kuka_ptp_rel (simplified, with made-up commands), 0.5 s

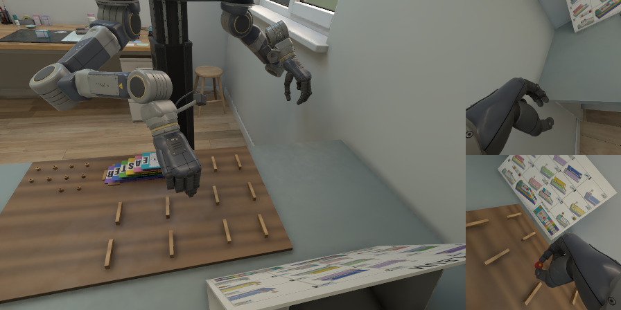R joints 40 69 -73 81 49 -68 28, 621 -187 898, 1 0 -100, 99 15 1, 4, tips 15 33 124, 15 60 126, 6 44 68, -10 41 61, -21 40 55. L joints 85 53 -76 136 34 -97 46, 391 308 945, 10 3 -99, -94 -34 -11, 30, tips 15 -24 125, 24 -69 125, 6 -69 126, -10 -40 66, -21 -39 60. Torso joints 526. Base. Camera 1000 -305 1311, -67 41 -62, 46 88 8

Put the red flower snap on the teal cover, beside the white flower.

R: PTP_REL {A1 20.77, A2 -5.29, A3 -6.51, A4 27.12, A5 -0.05, A6 -5.82, A7 0.65}
R: GRIP(0.0)
R: SET_thumb({thumb_x -0.9, thumb_y 2.9, thumb_z -1.2})
R: SET_index({index_x 0.4, index_y -2.5, index_z -1.0})
R: SET_middle({middle_x 0.1, middle_y 0.0, middle_z -1.9})
R: SET_ring({ring_x -0.9, ring_y 0.9, ring_z -1.8})
R: SET_little({little_x -1.1, little_y 1.0, little_z -2.6})
L: PTP_REL {A1 0.00, A2 -0.06, A3 -0.12, A4 -0.08, A5 -0.12, A6 0.09, A7 -0.02}
L: GRIP(30.1)
